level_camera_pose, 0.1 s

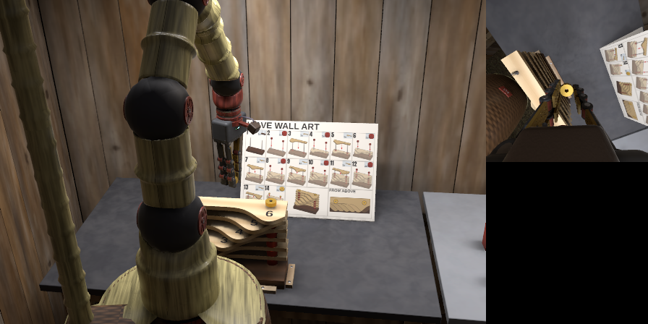R -62 771 1378, 0 100 1, 56 -1 83, 26. Camera 1015, -2 47 88, 100 4 0
R485693594500600501556499583026

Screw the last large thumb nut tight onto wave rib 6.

R477689589499600500543500590015
